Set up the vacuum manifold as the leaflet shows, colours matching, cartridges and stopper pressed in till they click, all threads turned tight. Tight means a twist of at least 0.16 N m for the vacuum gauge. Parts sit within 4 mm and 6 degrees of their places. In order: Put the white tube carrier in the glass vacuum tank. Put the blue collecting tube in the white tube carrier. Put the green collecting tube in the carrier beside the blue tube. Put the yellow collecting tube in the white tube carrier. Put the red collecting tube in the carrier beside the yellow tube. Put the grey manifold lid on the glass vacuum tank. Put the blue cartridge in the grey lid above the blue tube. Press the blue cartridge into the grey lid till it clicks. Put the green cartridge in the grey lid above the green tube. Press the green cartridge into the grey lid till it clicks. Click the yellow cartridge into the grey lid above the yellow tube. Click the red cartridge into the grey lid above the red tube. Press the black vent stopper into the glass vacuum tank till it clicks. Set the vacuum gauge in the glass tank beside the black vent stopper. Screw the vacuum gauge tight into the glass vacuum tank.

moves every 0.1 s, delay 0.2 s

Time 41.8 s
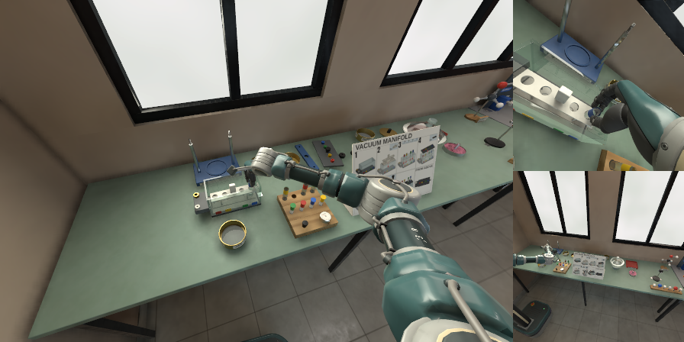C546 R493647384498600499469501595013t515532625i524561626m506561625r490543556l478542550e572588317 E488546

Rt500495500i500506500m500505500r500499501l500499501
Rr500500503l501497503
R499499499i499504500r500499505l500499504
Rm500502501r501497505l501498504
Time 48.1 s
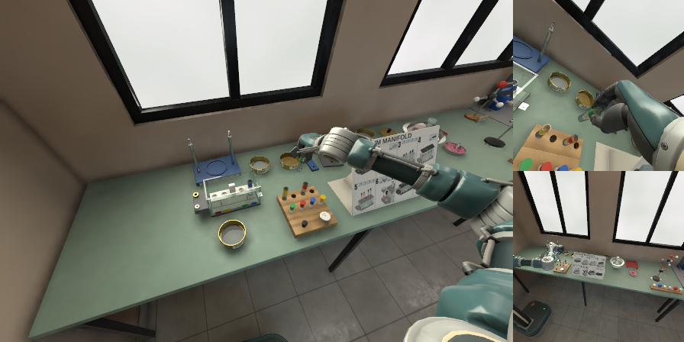C546 R535613385499596528479473594010t515534624i524559626m505561625r490542556l478541551e605570297 E488546

R441492495498497503500e470510529
R441494495495496502500e464508531
R442497496490496500500e459504533
R444501496486497498500e453500534
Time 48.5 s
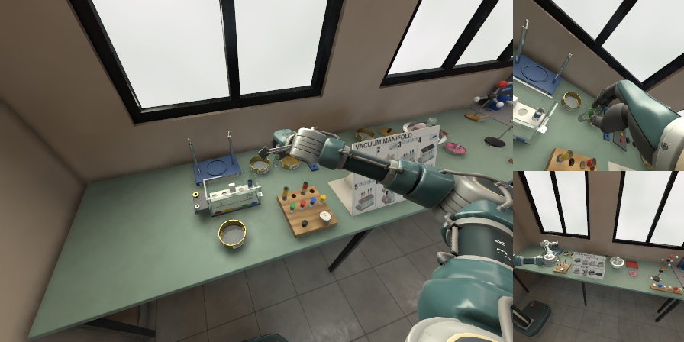C546 R511609383494595529476470592010t515534624i524559626m505561625r490542556l478541551e593574309 E488546

R447506497483497497500
R453514498483497496500
R467528498488498496500
R482539498493499497500
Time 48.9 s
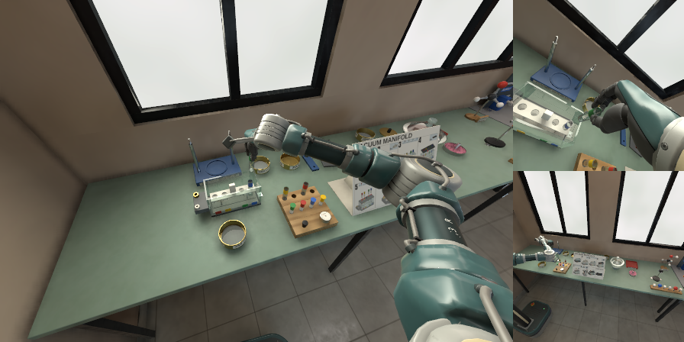C546 R489610381496600509471490595010t515534624i524559626m505561625r490542556l478541551e573574321 E488546

R494539498
R499529499
R500516498
hold
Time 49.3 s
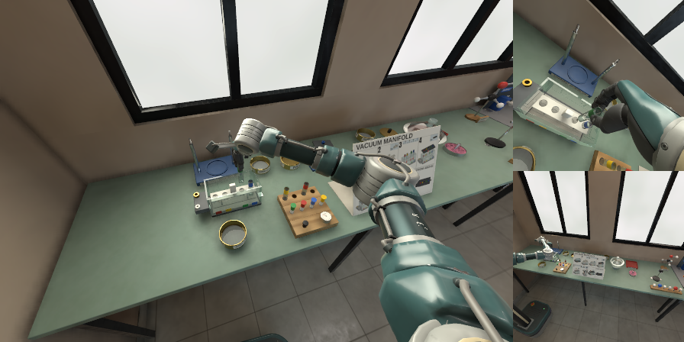C546 R483625381500600499469501595010t515534624i524559626m505561625r490542556l478541551e567580322 E488546

hold
hold
hold
hold
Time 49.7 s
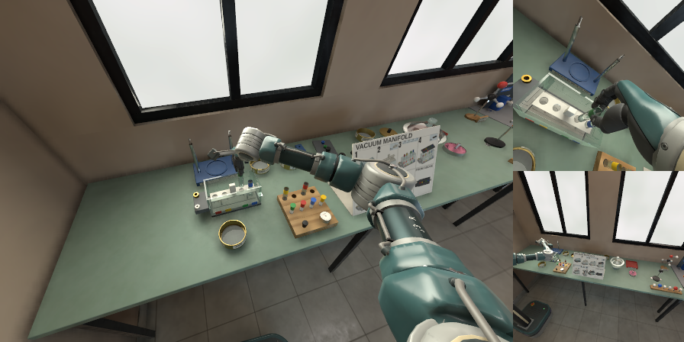C546 R483627381499600500469500595010t515534624i524559626m505561625r490542556l478541551e567581322 E488546

hold
hold
Rt501515495m501493497r499501500
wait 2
R499509499e499501500
R499518499500500501500e500505498
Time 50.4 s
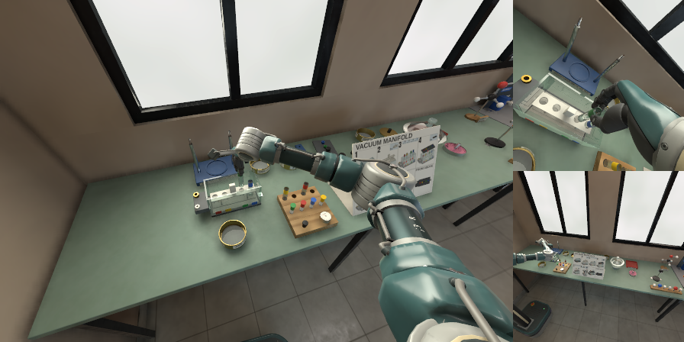C546 R483627381499600500469500595011t515534624i524559626m507561625r490543556l478542551e567581322 E488546

R499521499
R500518499
R499519499
R499522498
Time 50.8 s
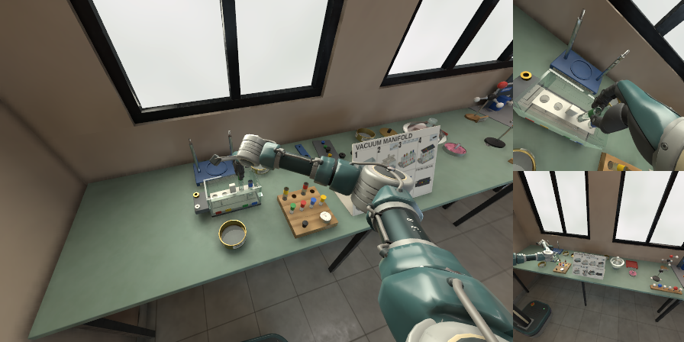C546 R483635381498600499469500595011t515534624i524559626m507561625r490543556l478542551e567583321 E488546

R499523498501501500500
R500522498
R500517499
R500512499
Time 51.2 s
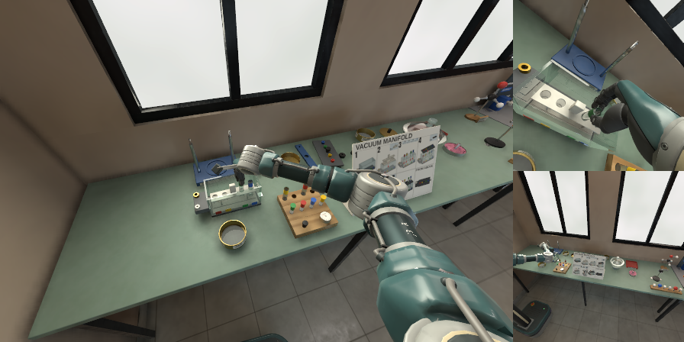C546 R483644381498600500470499595011t515534624i524559626m507561625r490543556l478542551e566588319 E488546

R499505499
R499502498
hold
hold
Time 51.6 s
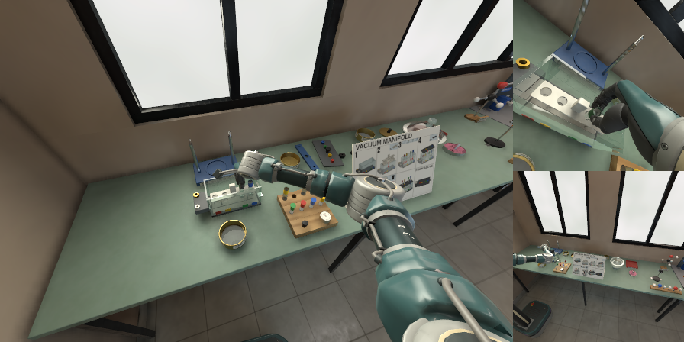C546 R483647381498600500470499595011t515534624i524559626m507561625r490543556l478542551e566589319 E488546

R500501499t501508498i499495499m500496499
Rt500500501i500499500m500499500
R500500498t500499500i500501500m500501500
Rt500499500i500502500m500502500
Rt500499499i500503500m500503500
Rt500498500i500503500m500503500
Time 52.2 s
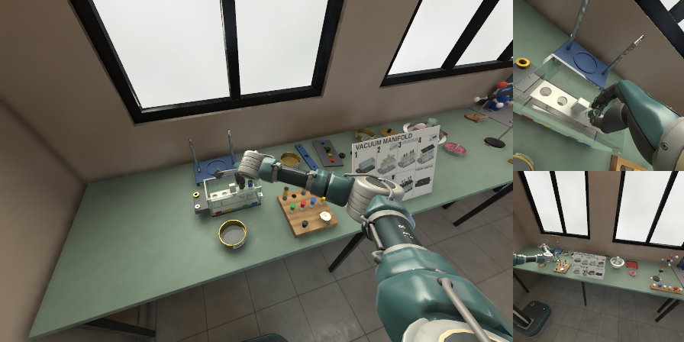C546 R483647381498600500470499595014t515532625i524561626m507562625r490543556l478542551e566589319 E488546

Rt500494500i500507500m500506500r500500503l500500502
Rt500495500m500504500r500499504l500499503
Ri500504500r501497505l501498506
Rr500498506l501498505
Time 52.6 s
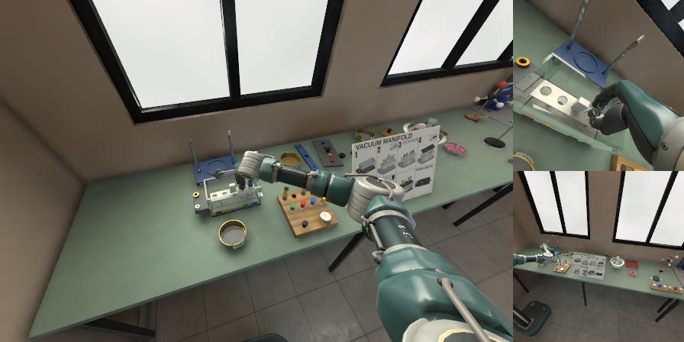C546 R483647381498600500470499595025t515527625i524567626m507567625r490542558l478541553e566589319 E488546

Rm499500500r500500504l500500503
R499490499r500501503l500500502
R499477499r500500502l500500502e503487505
R504463499502499501500
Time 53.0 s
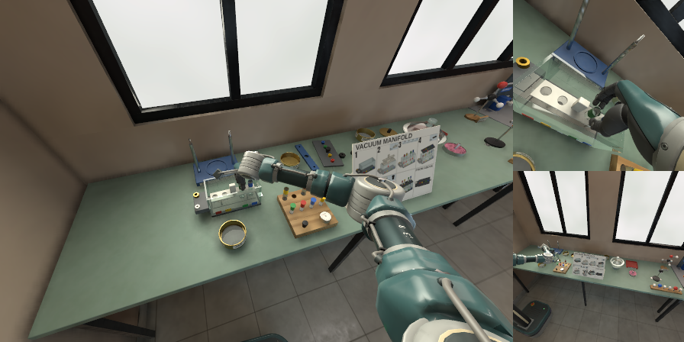C546 R483646381498600500470500595026t515526624i524568626m506568625r490541564l478540557e566589319 E488546

R512456497505499501500r500499501
R527461495509498502500r500500501
R542473493513498503500
R552487492511497502500
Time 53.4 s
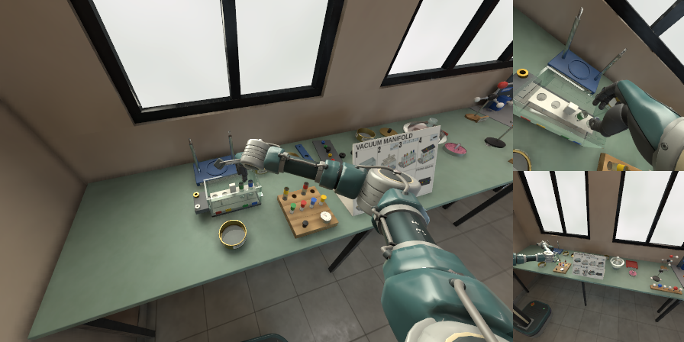C546 R488630380496600507468492595026t515526624i524568626m506568625r490540565l478539559e575582318 E488546

R555497492507497500500e548488470
R554504494501497497500
R553510495495497496500
R547519496489497496500
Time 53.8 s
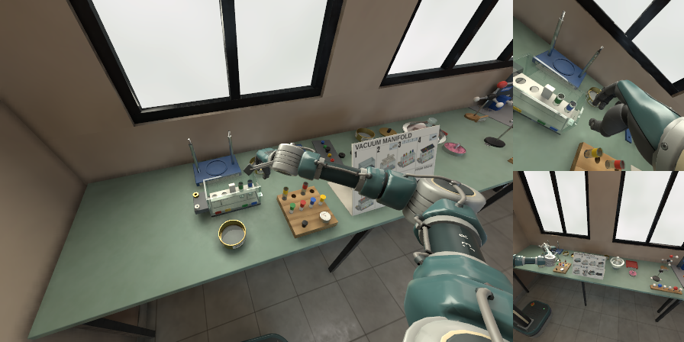C546 R510628379496598518465482592026t515526624i524568626m506568625r490540566l478539559e593578307 E488546

R542527497487498497500
R528529498489498498500
R514526498494499499500
R503517498
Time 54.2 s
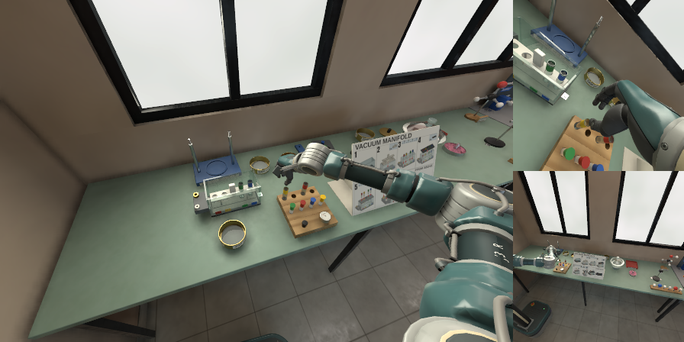C546 R527638377500600502461498592026t515526624i524568626m506568625r490540566l478539559e600575301 E488546

R500508498
hold
R499499499
hold
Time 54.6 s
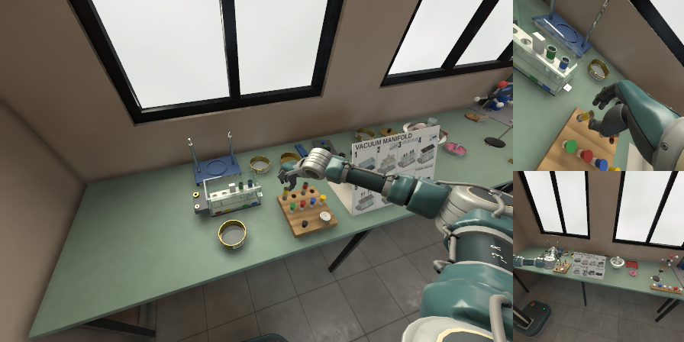C546 R528643377500600500461500592026t515526624i524568626m506568625r490540566l478539559e600576301 E488546

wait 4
R499507499t500501500i500499499m500499500
R499514500t500502500i500497499m500498500
R499518499t501504499i499496499
R499515499t500502500i500498500
R499509498t500504500i500496500m501495500
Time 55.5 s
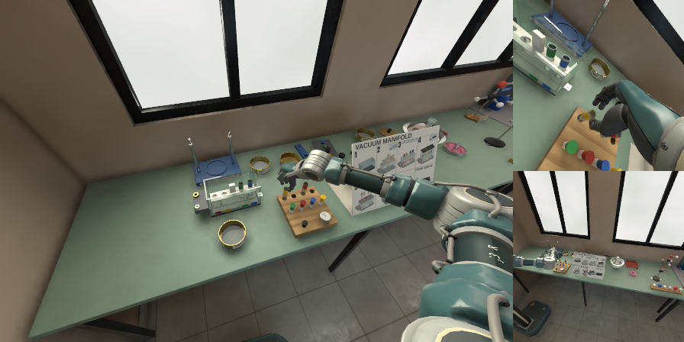C546 R528646377500600500461500592024t515527624i524566625m506566625r490540566l478539559e599578301 E488546

R499504499500501500500
Rt500504500i500496500m500495500e499497502
Rt500504500i500496500m500495500
R500499499t500499500i500496500m500499500
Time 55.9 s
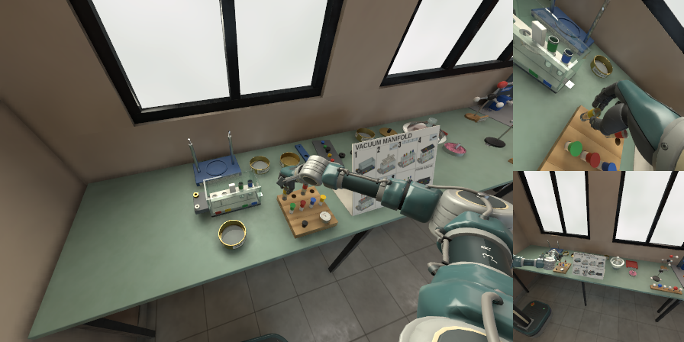C546 R528650377500600500461500592016t515531624i524562625m507562625r490540566l478539559e598579302 E488546

Rt500505499i499499500m500498499
Rt501512496i499497498m499496497r500500497l501500498
Rt502518494i499495498m499493497
Ri499493498r500500497l501501497
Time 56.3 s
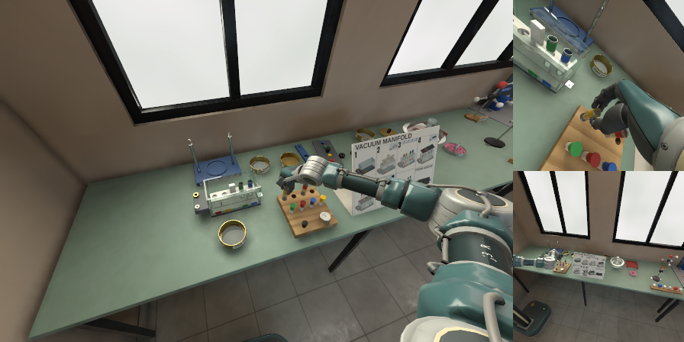C546 R528650377500600500461500592014t515531624i524560625m507560625r490540566l478539559e598579302 E488546

Ri499492497m500492497r500500497
R499497499i498491497r500500497l501500498
R499486499r500500497l500500498
R498471499r500500497l500500498
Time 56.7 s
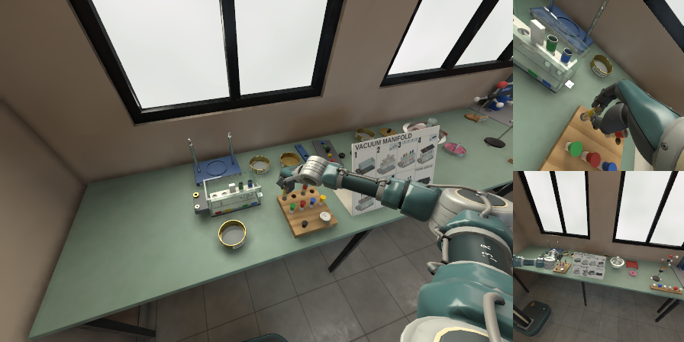C546 R528650377500600500461500592011t515534623i524560625m506560625r490540562l479540556e598579302 E488546

R495457498501500500500
R490450498503500500500t501514495r500501497l500501498
R480449497508500501500
R469454497512501502500
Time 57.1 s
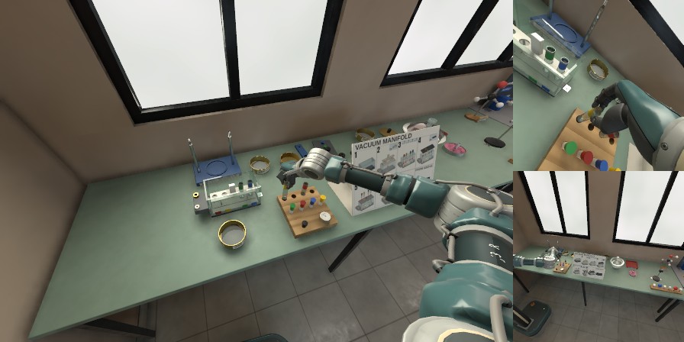C546 R527638377500600501461499592011t515534624i524560625m506560625r490540559l479540554e600574301 E488546

R459462496514501503500r499501499l500501498
R453470496513502504500e484505515
R449477497509502505500e476506521
R447480498505502504500r500501499
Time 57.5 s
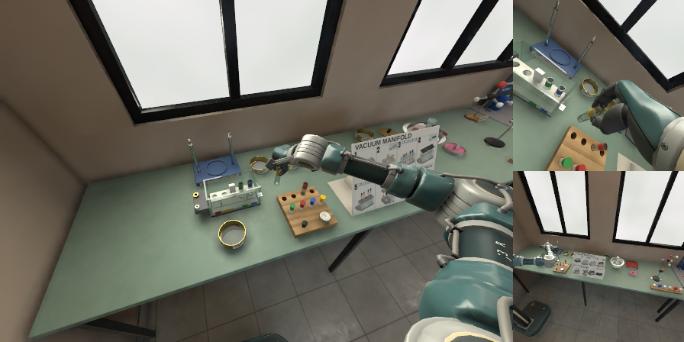C546 R514620377497598518463482591011t515534624i523560625m506560625r490542557l478542552e596574305 E488546

R445483498501502503500
R445486498498502503500
R444489499493502501500
R445493500489501498500e444494529
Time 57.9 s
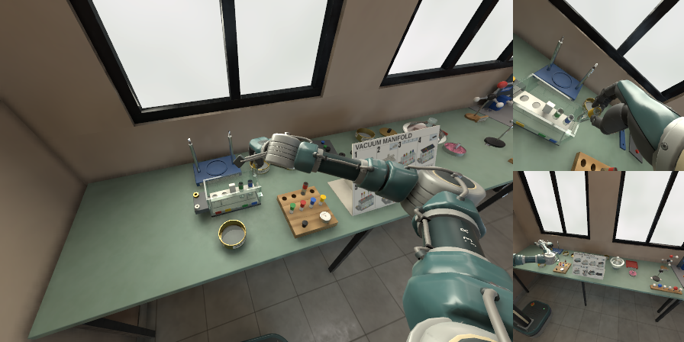C546 R492612376492597523467475591011t515534624i523560625m506560625r490542556l478542551e581577316 E488546

R448501500486501495500e443492525
R455511500485502494500e445494519
R470527499489501495500
R485538499495501497500
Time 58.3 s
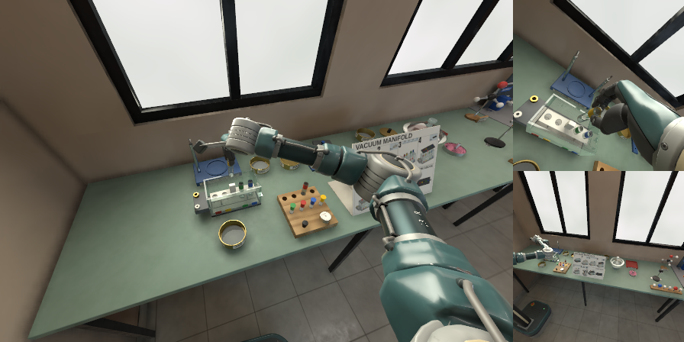C546 R472611376496600507469492595011t515534624i523560625m506560625r490542556l478542551e559575326 E488546

R497539498498500499500
R499528498
R500514498
R499505498
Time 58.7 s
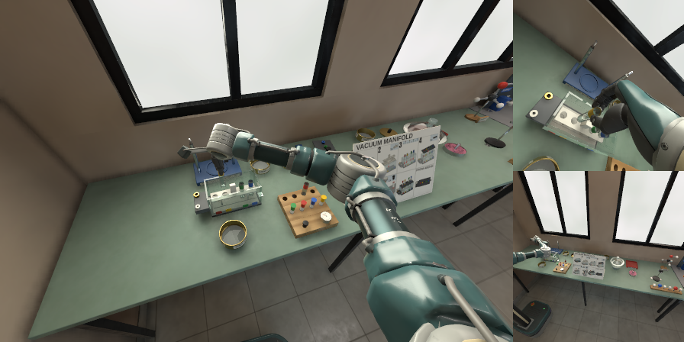C546 R466625376500600499469501595011t515534624i523560625m506560625r490542556l478542551e554581325 E488546

Rt500514496r500501500
hold
hold
hold
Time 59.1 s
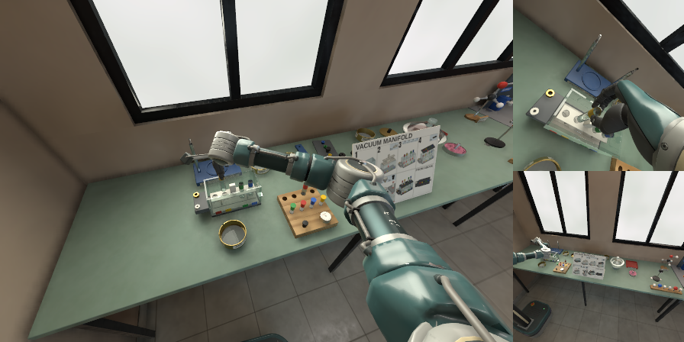C546 R466627376499600499469501595011t515534624i523560625m506560625r490543556l478542551e554581325 E488546

hold
hold
hold
R499509499501500500500
R499518498502500500500
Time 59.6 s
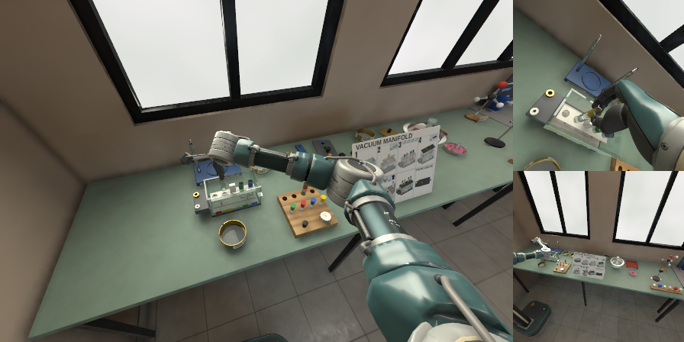C546 R466627376499600499469501595011t514533624i523560625m506560625r490543556l478542551e554581325 E488546

R500522498
R500518498
R500519499e498506498
R499522499e496507498
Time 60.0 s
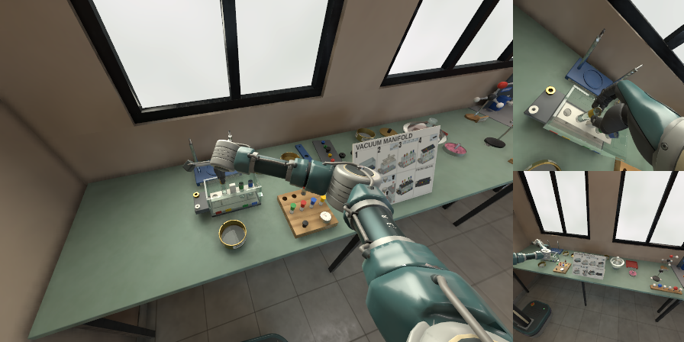C546 R466635376499600501469499595011t514533624i523560625m506560625r490543556l478542551e554585324 E488546

R499523499e497509497
R499522498e497510496
R500518498
R500512499
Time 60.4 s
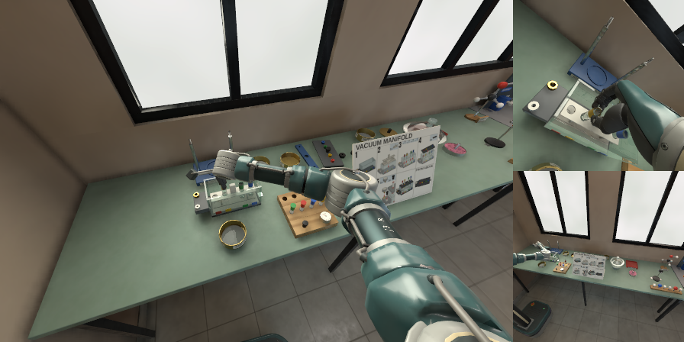C546 R466644376499600501469499595011t514533624i523560625m506560625r490543556l478542551e553589323 E488546

R499506499t502515495
hold
hold
hold
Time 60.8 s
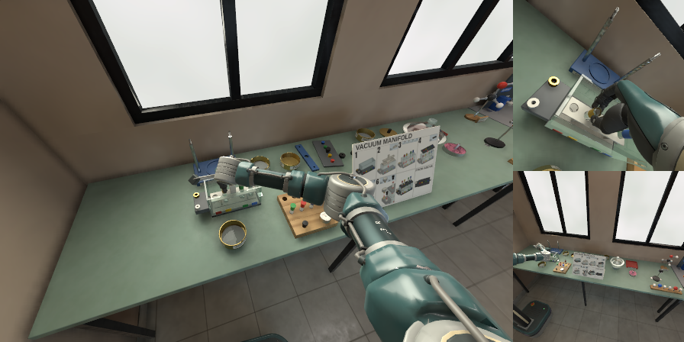C546 R466647376499600501469499595011t514533624i523560625m506560625r490543556l478542551e552590322 E488546

R500500498t501508498i499496499m500496499
Rt499500500i500499500m500499500
R500500499t500499500i500501500m500501500
Rt500499500i500502500m500502500
Rt500499500i500503500m500503500
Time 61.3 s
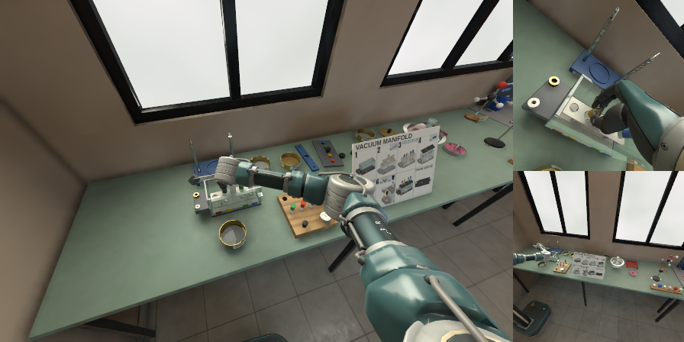C546 R466647376499600501469499595013t514532624i524560625m506560625r490543556l478542551e553590322 E488546

Rt500498500i500503500m500503500
Rt501495500i500505500m500506500r500498503l500498503
Rr500499503l500499503
Rr500498507l501498506
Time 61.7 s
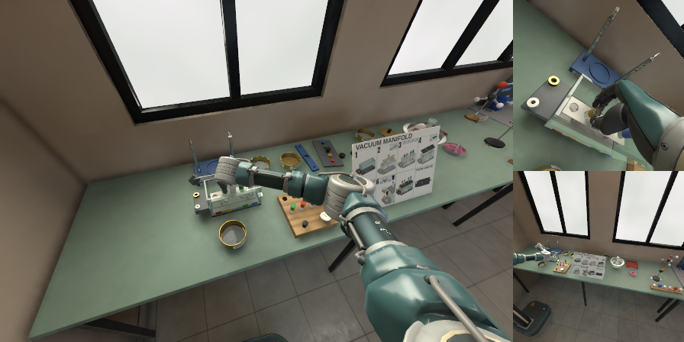C546 R466647376499600501469499595019t514529624i524564625m506564625r490543556l478542551e553590322 E488546

Rr500500504l500500504
Rm500503500r500499503l500500503
Rm500504500r500500502l500500502
Rr500500502
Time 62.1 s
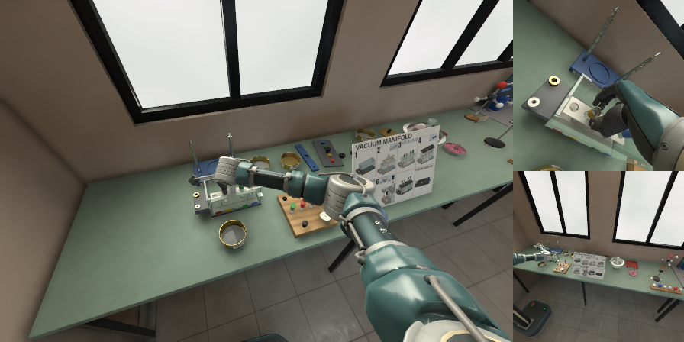C546 R466647376499600501469499595024t515526624i523567625m506566625r490541562l478540557e553590322 E488546

Rm500505501r500500502
Rr500500502l501500501
R499499500
Rm501505502r500499501
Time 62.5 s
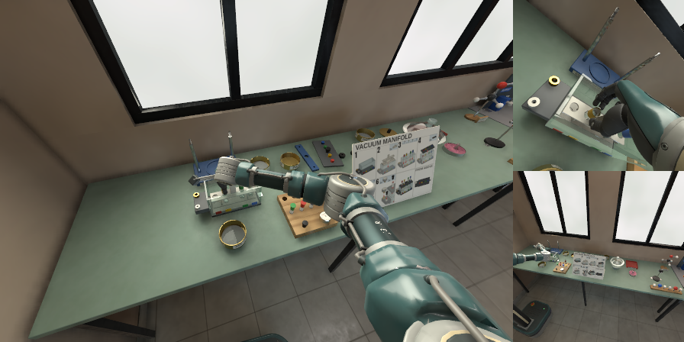C546 R466647376499600501469499595025t515526624i523567625m506566624r490541565l478540558e553590322 E488546

Rr500499501l500499501
Rm501505502
R499493500m500505501
R499480500
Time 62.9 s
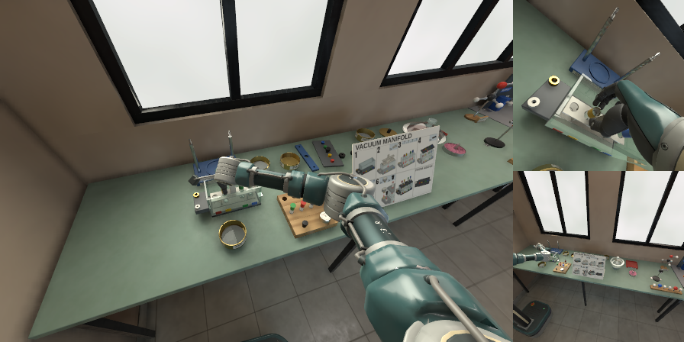C546 R466647376499600501469499595025t515526624i523567625m507567626r490540566l479539559e552590322 E488546

R503467500502500501500
R512459499505500502500m500499499
R526462498509500504500m500497499e536486497
R539472499514499506500m500496499
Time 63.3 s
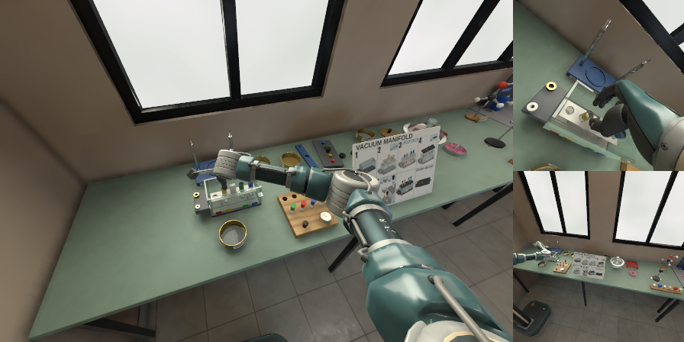C546 R468636376498600504469495595028t515526624i524567625m507571626r490540566l478539560e557586323 E488546

R549484500516498506500
R554491501516498504500
R556495501514499501500e553495471
R556498502510499499500e547489472
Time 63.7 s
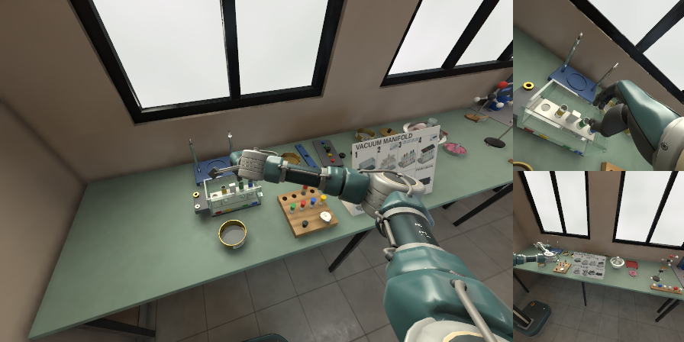C546 R486627378490596525469473591026t515526624i524567625m506568625r490540566l478539560e578584315 E488546

R556500503505499497500e542485473
R557501504502499496500e537483474
R557502504499499495500e533481475
R557503504495499495500e528479477
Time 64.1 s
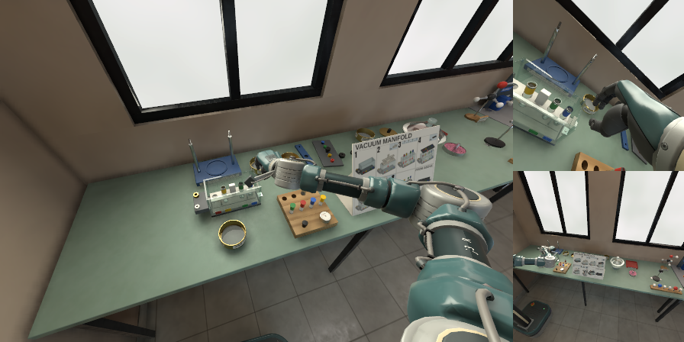C546 R510627380492594534467466588026t515526624i524567625m506568625r490540566l478539560e596579304 E488546

R556505505491499495500e521479482
R554508506487499495500e516478487
R550512506484499497500
R546517506482499499500
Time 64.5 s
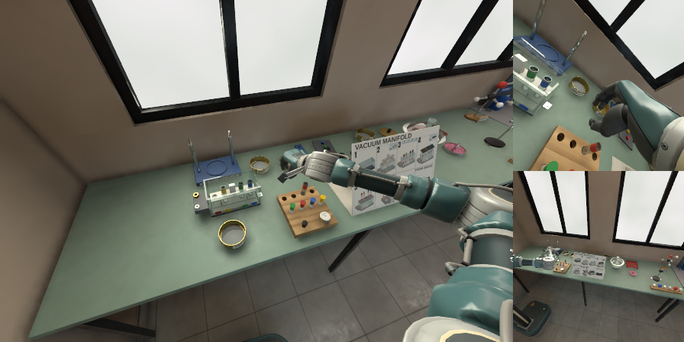C546 R533630382499597522463479590026t515526624i523567625m506568625r490540566l478539560e605571297 E488546

R536523504484499500500
R521524502490499500500
R508520500
R502510499
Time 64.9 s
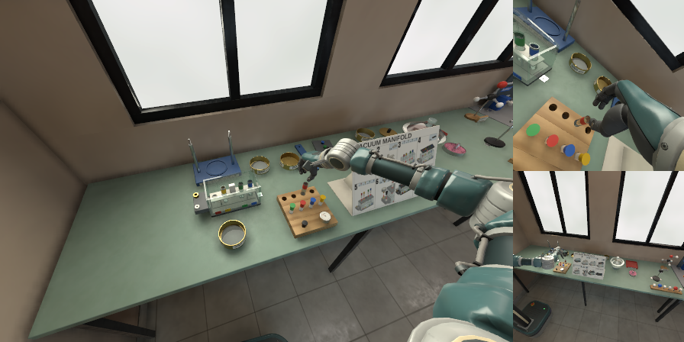C546 R548639383500600501461499592026t515526624i523567625m506568625r490540566l478539560e606568296 E488546

R499502498
hold
hold
hold
